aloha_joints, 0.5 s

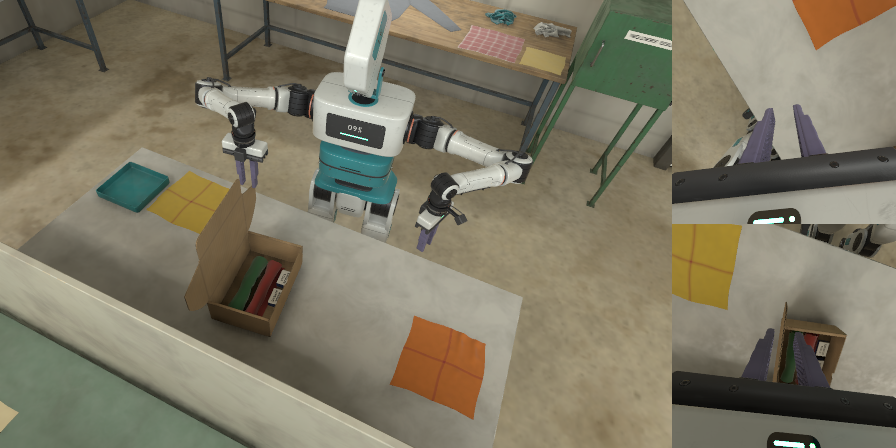R joints 110 57 -84 107 -72 108 -128, 408 -276 310, 0 0 -100, -1 100 0, 30. L joints 109 70 -96 116 -79 97 112, 388 323 227, 0 0 -100, 91 -42 0, 30. Torso joints 401. Base. Camera 1344 238 1327, -64 -14 -75, -30 95 7
[1.895, 1.219, -1.677, 2.029, -1.385, 1.700, 1.949, 0.23, 1.923, 1.001, -1.474, 1.870, -1.262, 1.882, -2.229, 0.24, 0.401, 0.000, 0.000, 0.000]

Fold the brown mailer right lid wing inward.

[1.895, 1.218, -1.678, 2.029, -1.386, 1.700, 1.949, 0.23, 1.900, 1.030, -1.526, 1.919, -1.294, 1.815, -2.228, 0.24, 0.401, 0.000, 0.000, 0.000]
